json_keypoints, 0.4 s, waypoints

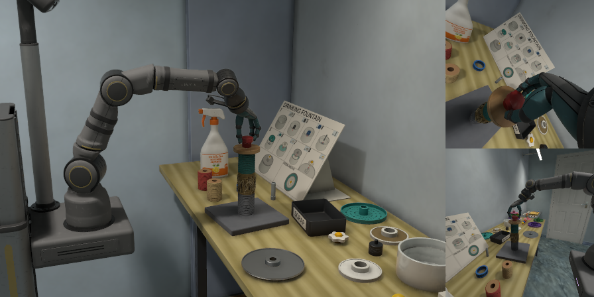R 556 -8 274, -1 -1 -100, 90 43 -2, 41, tips 13 12 105, 18 66 106, 3 66 105. Base. Camera -49 -1522 722, 31 91 -28, 94 -33 0
{"arm": {"points": [557.5, -6.9, 394.2, 528.3, -21.2, 274.7, 583.4, 5.4, 273.8], "thumb": [13.2, 12.2, 104.9], "index": [18.5, 66.4, 105.6], "middle": [3.4, 65.8, 105.3]}, "base": [0.0, 0.0, 0.000]}

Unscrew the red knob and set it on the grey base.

{"arm": {"points": [555.8, -7.2, 395.8, 527.0, 10.6, 275.9, 584.4, -25.0, 275.8], "thumb": [13.2, 9.8, 104.9], "index": [17.4, 69.3, 105.6], "middle": [3.4, 68.8, 105.3]}, "base": [0.1, 0.0, -0.001]}
